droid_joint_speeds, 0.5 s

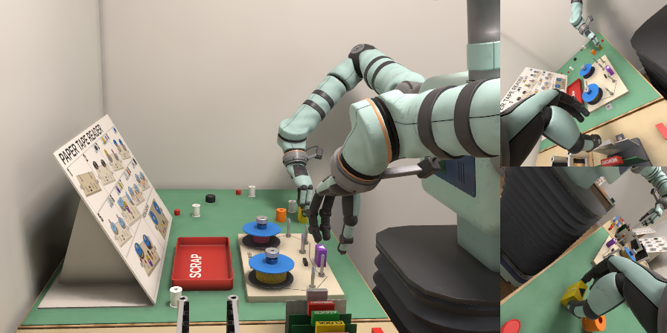R joints 17 110 -45 122 155 -51 -90, 287 -357 32, 0 1 -100, -7 100 1, 18, tips 13 18 104, 13 60 105, 5 37 62. L joints 95 96 -83 142 114 -46 5, 352 170 172, 0 0 -100, -35 94 0, 33, tips 13 -17 104, 18 -62 105, 3 -62 105. Torso joints 205. Base. Camera 530 802 438, -9 -97 -25, -100 8 3

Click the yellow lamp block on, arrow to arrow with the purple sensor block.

[0.02, 0.09, 0.02, 0.04, 0.09, -0.02, -0.01, 0.99, 0.002, 0.019, -0.003, 0.002, -0.019, -0.005, 0.000, 0.000, -0.006, 0.00, 0.00, 0.00, 0.00, 0.00, 0.00, 0.00, 0.59, 0.000, 0.000, 0.000, 0.000, 0.000, 0.000, 0.000, 0.000, 0.000, 0.000, 0.000, 0.000, 0.000]
